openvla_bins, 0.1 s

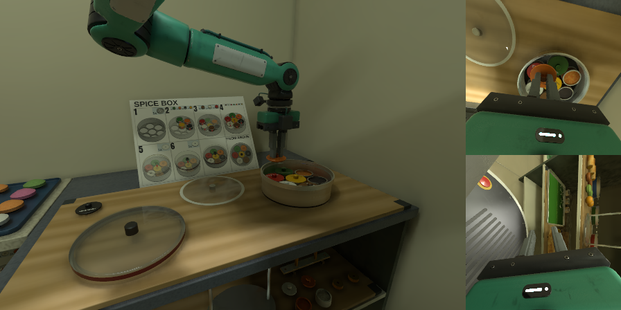R 186 555 251, -68 39 62, -37 -91 16, 34. L 127 -6 630, 1 95 31, 93 -12 35, 13. Base. Camera 1127, -2 -95 -31

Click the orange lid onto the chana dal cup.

128 128 128 128 128 128 80 145 128 132 128 128 128 0 128 128 128
